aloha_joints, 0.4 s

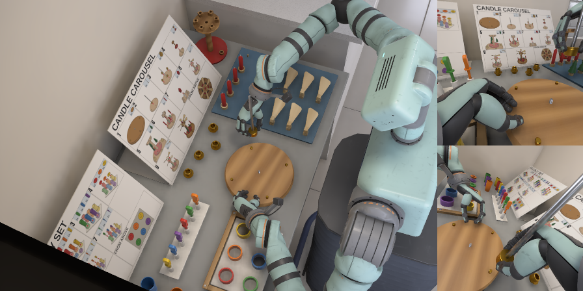R joints 54 56 -60 114 88 -55 34, 416 -77 925, -21 18 -96, 64 77 1, 19, tips 13 23 104, 17 54 105, 4 54 105. L joints 6 42 -38 121 34 -44 81, 369 87 839, 1 -70 -72, -100 0 -1, 16, tips 13 -25 105, 18 -54 105, 3 -53 105. Torso joints 287. Base. Camera 105 699 2453, 23 -41 -89, -93 -35 -8
[0.113, 0.733, -0.670, 2.108, 0.602, -0.762, 1.410, 0.20, 0.013, -0.025, 0.105, 0.018, -0.054, 0.105, 0.003, -0.053, 0.105, 0.944, 0.975, -1.055, 1.984, 1.535, -0.964, 0.594, 0.23, 0.013, 0.023, 0.104, 0.017, 0.054, 0.105, 0.004, 0.054, 0.105, 0.287, 0.000, 0.000, 0.000]

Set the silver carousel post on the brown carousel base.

[0.114, 0.731, -0.674, 2.101, 0.604, -0.762, 1.409, 0.21, 0.013, -0.025, 0.105, 0.018, -0.053, 0.106, 0.002, -0.056, 0.107, 0.944, 0.743, -1.162, 1.904, 1.481, -0.974, 0.441, 0.05, 0.014, 0.049, 0.094, 0.017, 0.037, 0.099, 0.004, 0.045, 0.102, 0.287, 0.000, 0.000, 0.000]
